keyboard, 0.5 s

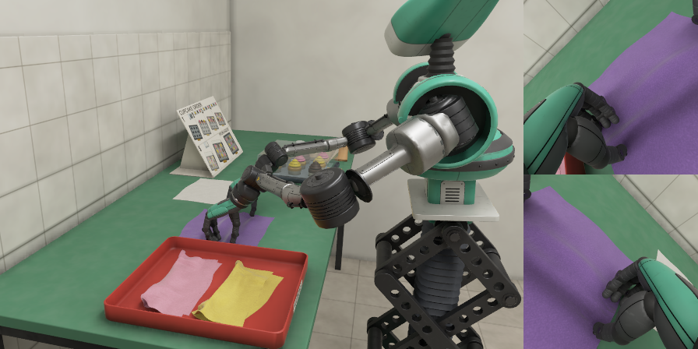R -58 570 1393, -2 100 -1, -99 -2 10, 36, tips 15 10 124, 21 60 126, 4 62 126, -13 61 122, -28 91 109. L -101 570 1201, -1 100 2, 94 2 -33, 31, tips 14 -15 124, 21 -60 126, 4 -62 125, -13 -61 122, -28 -62 109. Base. Camera 585, 1 30 95, 100 -2 0

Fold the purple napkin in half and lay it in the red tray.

R> x11 index 0 -9 -1 middle 0 -8 0 ring 0 -9 0 L> x12 thumb 0 3 0 index 0 9 0 middle 0 8 0 ring 0 9 -1 little 0 7 0
